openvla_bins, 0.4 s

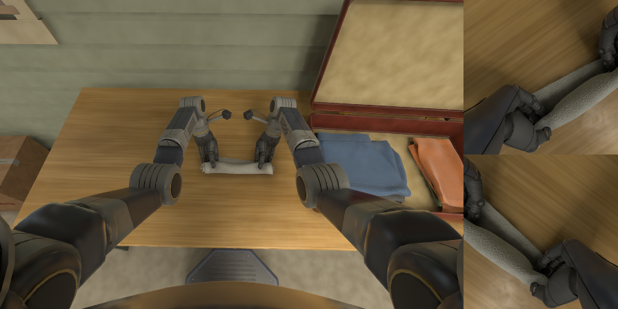R 104 39 814, -15 98 10, -10 -12 99, 15, tips 15 32 124, 21 62 125, 4 62 125, -13 61 122, -27 63 109. L -67 36 816, 14 98 11, -11 12 -99, 12, tips 16 -33 124, 21 -61 125, 4 -61 125, -13 -60 122, -28 -62 109. Base. Head 1 60. Camera 1561, 0 -50 -87

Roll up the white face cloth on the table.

128 127 129 158 128 128 70 128 124 128 128 130 128 128 132 129 128 130 128 128 130 128 128 127 128 156 128 128 58 127 132 128 128 126 128 129 124 128 128 126 128 128 126 128 128 128 128 128 128
